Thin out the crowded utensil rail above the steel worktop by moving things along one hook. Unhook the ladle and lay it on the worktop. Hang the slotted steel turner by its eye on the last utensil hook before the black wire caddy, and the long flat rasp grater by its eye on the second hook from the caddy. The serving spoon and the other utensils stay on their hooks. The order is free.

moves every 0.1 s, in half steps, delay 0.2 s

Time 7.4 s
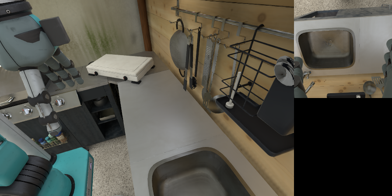C539 R457533296500600500475500597106t500436622i519562623m500562623r481562623

hold
R508504502501500497500t500503500i500496500m500496500r500496500
R521512505501500494500t500507500i500493500m500493500r500493500
R540524509499500488500t500510500i500490500m500490500r500490500
R561536515500498483500t500511499i500490499m500490499r500490499
R577546521502498477500t500509499i500490499m500490499r500490499
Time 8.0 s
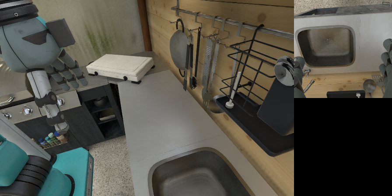C539 R460534297502600501475500597101t500441622i519557624m500557624r481557624

R584552525501498473500t500508500i500490500m500490500r500490500
R589556529501498470500t500506500i500489500m500489500r500489500
R590556533503498469500t500506500i500488500m500488500r500488500
R592556539505498468500t500507500i500488500m500488500r500488500
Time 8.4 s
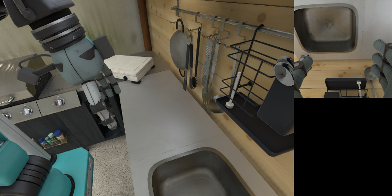C539 R476544301519598501474504597079t500451622i519544623m500544623r481544623

R588554542505498465500t500508499i500488500m500488500r500488500
R589556546507498464500t500509499i500488500m500488500r500488500
R584554549509498463500t500510500i500488500m500488500r500488500
R582552553510496462500t500510500i500495500m500495500r500495500
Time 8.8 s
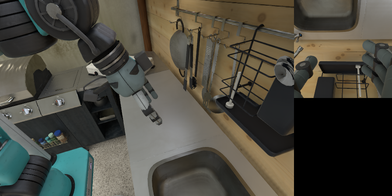C539 R498557310544590505474507596055t500459622i519529623m500529623r481529623

R576546555509496460500t500510500i500495500m500495500r500495500
R571546558511496459500t500511500i500497500m500497500r500497500
R564540558512496461500t500511500i500497500m500497500r500497500
R556534558513496462500t500504499i500497499m500497499r500497499
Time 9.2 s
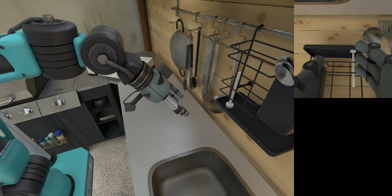C539 R512566320563577511474508596039t500468622i519522623m500522623r481522623

R551528557513494462500t500512496i500492498m500492498r500492498
R545526556515494461500t500502500i500499500m500499500r500499500
R543522556515496461500t500503500i500500501m500500501r500500501
R540516555516496463500t500509498i500497499m500497499r500497499
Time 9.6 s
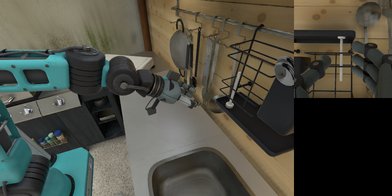C539 R525573334582553521472506596022t500479620i519516622m500516622r481516622

R539512554516494463500t500500501i500502501m500502501r500502501
R541510550516494463500t500499501
R545510552516494463500
R552510549516496463500i500502500m500502500r500502500
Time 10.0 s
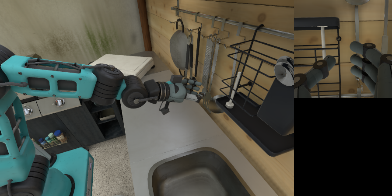C539 R532576344591530528470503595020t500482620i519517623m500517623r481517623

R560514549516496463500
R565518546514498464500
R570522539513498465500
R559522530510498472500
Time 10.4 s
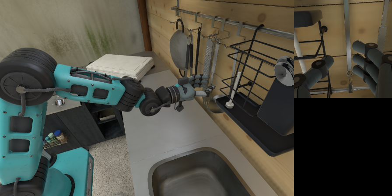C539 R544578355595503532468500595025t500479621i519519623m500519623r481519623

R543518517507500481500
R521510510505500489500
R509506503
hold
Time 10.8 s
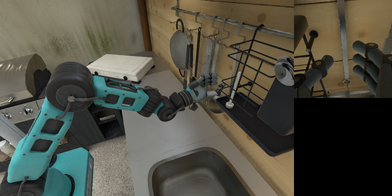C539 R555581360593484532467500595026t500479622i519520623m500520623r481520623

hold
R501500502
R508498504
R517498508
R532496512
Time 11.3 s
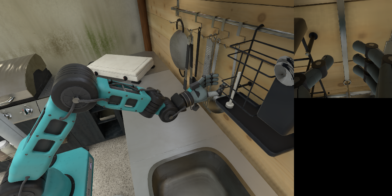C539 R555582360593483532467500594026t500479622i519520623m500520623r481520623

R543496517
R546494517
R540494516
R532494512
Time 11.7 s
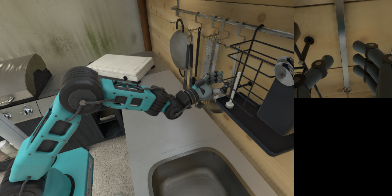C539 R561581363593483532467500594026t500479622i519520623m500520623r481520623

R523496509
hold
hold
hold
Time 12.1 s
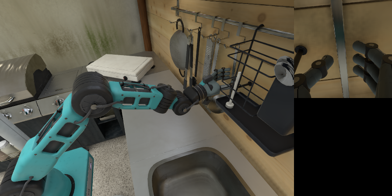C539 R569580366593483532467500594026t500479622i519520623m500520623r481520623

Rt500501500i500499500m500499500r500499500
Rt500505499i500497499m500497499r500497499
Rt500501500i500499500m500499500r500499500
Rt500503500i500498500m500498500r500498500
Rt500507498i500496499m500496499r500496499
Rt500499500i500499500m500499500r500499500
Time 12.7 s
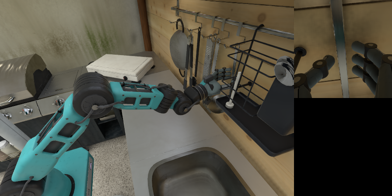C539 R569580366593483532467500594022t500481621i519518623m500518623r481518623

hold
hold
Rt500502501i500498501m500498501r500498501
Ri500496500m500496500r500496500
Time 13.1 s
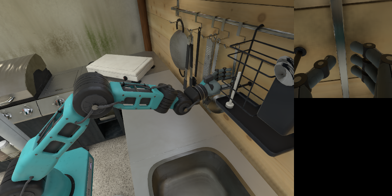C539 R569580366593483532467500594020t500482621i519517623m500517623r481517623

Ri500495500m500495500r500495500
Rt500505500i500495500m500495500r500495500
Rt500505500i500495500m500495500r500495500
Rt500505500i500495500m500495500r500495500
Rt500500499i500495500m500495500r500499500
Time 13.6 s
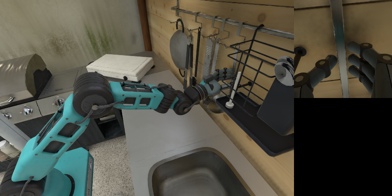C539 R569580366593483532467500594013t500485622i519513623m500513623r481513623

Rt500505498i500498499m500498499r500497499
Rt500514494i500494497m500494497r500493497
Rt500522489i500491495m500490495r500489495
R498498501t500523488i500489495m500489495r500488495
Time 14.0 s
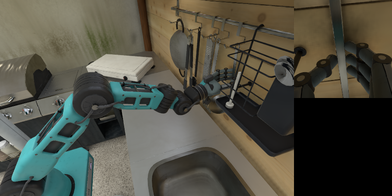C539 R569580366593483532467500594009t500486622i519509624m500510624r481510624

R494494502m500488495
R486492500498500504500i500488495r500488495
R472494495495500511500
R460498491494500516500
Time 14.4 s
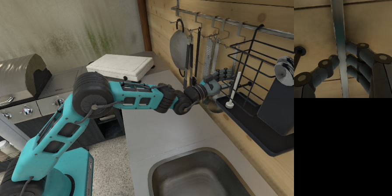C539 R568580366593483532467500594006t500488621i519509623m500509623r481510623

R453498488493500519500
R458498488494500516500
R472498490496500512500
R485500496
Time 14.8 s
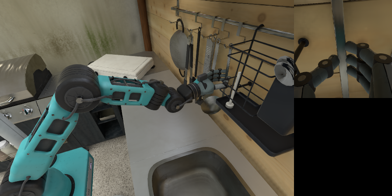C539 R561579364594494533467500594006t500488621i519509623m500509623r481510623

R494498499499500503500
hold
hold
hold
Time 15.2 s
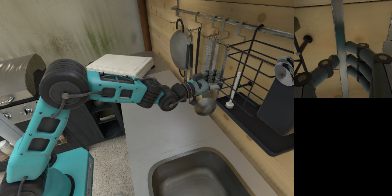C539 R557579363594499533467500594006t500488621i519509623m500509623r481510623

R494500494
R487498492
R484490491
R484482494
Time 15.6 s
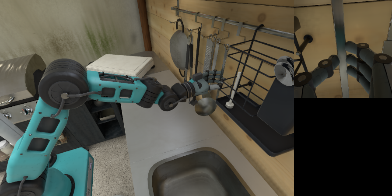C539 R556579363594500533467500594006t500488621i519509623m500509623r481510623

R482478495
R477478494
R462476494
R445480494501496497500
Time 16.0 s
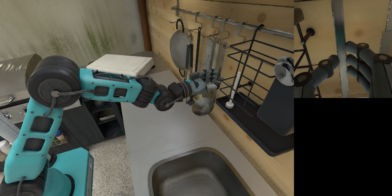C539 R552575361594499533467500594006t500488621i519509623m500509623r481510623

R424488498503490493500
R410500506503486491500
R399510518503486491500
R396520529503486493500
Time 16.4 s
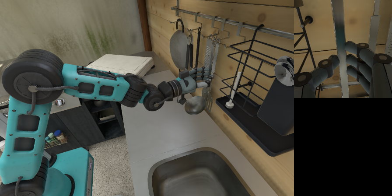C539 R539572360593496537463500593006t500488621i519509623m500509623r481510623

R398528538502486496500
R403538539501486497500
R407548541500486500500
R412556540499486503500
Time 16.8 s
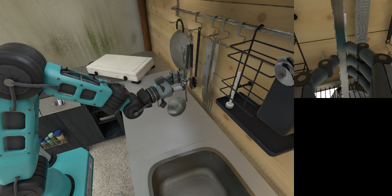C539 R518577366588491546454500589006t500488621i519509623m500509623r481510623

R415562538498486504500
R420568535498486504500
R423570535498484504500
R424574534496484505500
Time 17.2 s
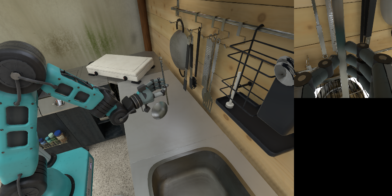C539 R500589374584493555445500584006t500488621i519509623m500509623r481510623

R435570525494488506500
R447566519494490506500
R473556513494494509500
R494546516492496510500
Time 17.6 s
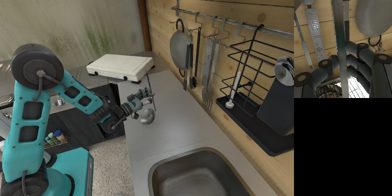C539 R485603380578498562438500578006t500488621i519509623m500509623r481510623

R512532518489498512500
R523522523487500516500
R533518528483500521500
R541520532480500523500
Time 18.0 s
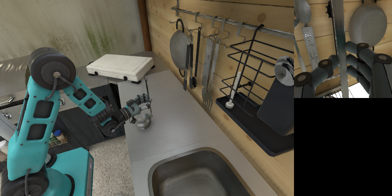C539 R484612383576506564435500576006t500488621i519509623m500509623r481510623

R543522536477500527500
R543522539477500530500
R542524534475500531500
R541528532474500530500
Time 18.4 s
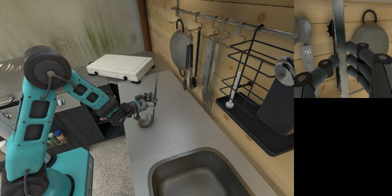C539 R492617389574527562436500577006t500488621i519509623m500509623r481510623

R537532530472500531500
R533532528474500532500
R531534525474500532500
R528538524475500531500t500521489i500487494m500487494
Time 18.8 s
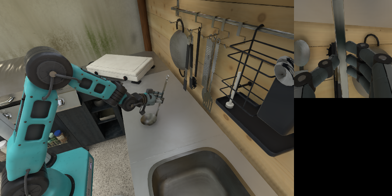C539 R500623396565552555436500577006t500488621i519509623m500509623r481510623

R522540519475500531500
R517538515474500530500
R514538510472500531500
R508538509474500532500
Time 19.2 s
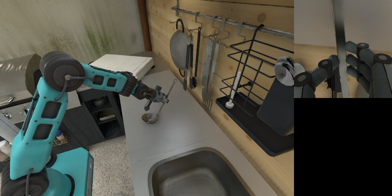C539 R506632401549577541436500577006t500488621i519509623m500509623r481510623

R505538504475500531500
R503538501474500530500
R502538499474500530500
R500538500475500531500
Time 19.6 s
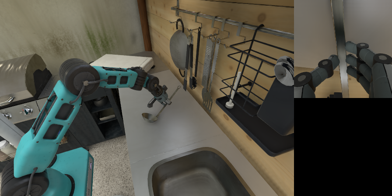C539 R507640403531592526436500577006t500488621i519509623m500509623r481510623

R496532498479500526500
R495528496483500521500
R496516498489500512500
R499512498491500508500
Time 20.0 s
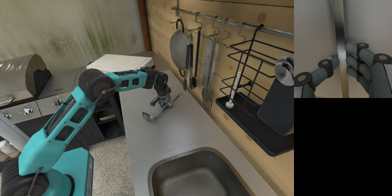C539 R507647402512599510436500577006t500488621i519509623m500509623r481510623

R497504499
hold
hold
hold
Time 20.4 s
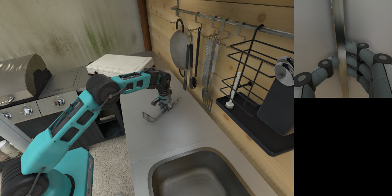C539 R506649402506600505436501577006t500488621i519509623m500509623r481510623

Rt500511495i500493497m500494497r500494497
Rt500501500i500499500m500499500r500499500
Rt500499500i500501500m500501500r500501500
hold
Rt500500499i500501500m500501500r500501500
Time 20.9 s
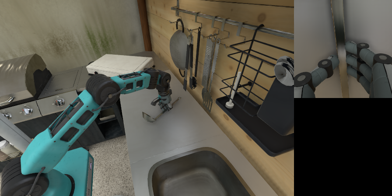C539 R506649402506600505436501577008t500487622i519510623m500510623r481510623

Rt500500499i500501500m500501500r500501500
Rt500496500i500505500m500505500r500506500
Rt500492500i500508500m500507500r500507500
Rt500493500
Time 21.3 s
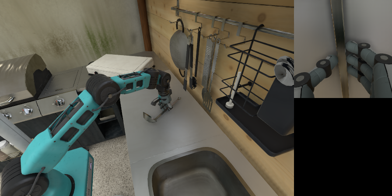C539 R506649402506600505436501577011t500485621i519511624m500512623r481512623

Rt500497500
hold
hold
R500498500t500497500i500503500m500504500r500503500
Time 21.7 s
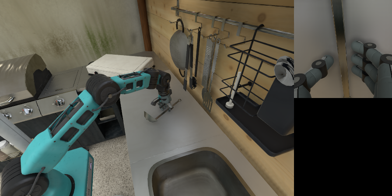C539 R506649402506600505436501577024t500480622i519519624m500518623r481518623

R500494500
R500488500r500503500
R500482500t500499500
R503472498503500498500
R507460493509502492500
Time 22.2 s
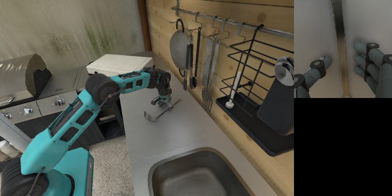C539 R506647402507600505436501577030t500477622i519521624m500522623r481521623

R510446483515504483500
R512430478519504475500
R513424472521506471500
R510424469523508470500
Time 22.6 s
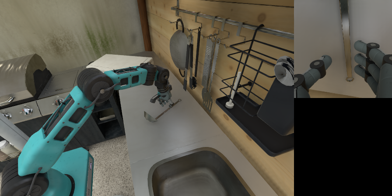C539 R509636399518597514437500578030t500477622i519522624m500522623r481522623

R508426466523508470500
R508430466522508468500
R511434466520510469500
R511436466520510469500
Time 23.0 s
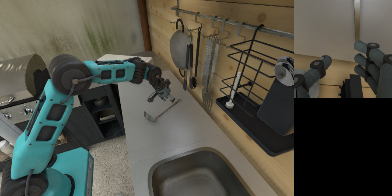C539 R511620393539588528442500581030t500477622i519522624m500522623r481522623

R513438465519510468500
R515438466519510468500
R518442469519510468500
R522442468519510468500
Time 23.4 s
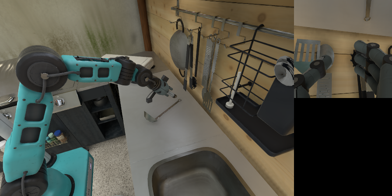C539 R514609387558574535447501585030t500477622i519522624m500522623r481522623

R526444470516512467500
R531446474516512467500
R533448478516510467500
R537450480516510467500
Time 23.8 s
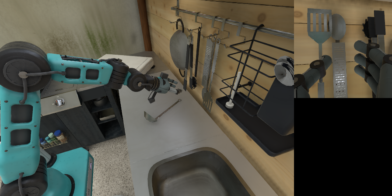C539 R519596380575553538454501589030t500477622i519522624m500522623r481522623

R542450484515510466500
R548454489515510466500
R555458492515510466500
R558462497514510464500
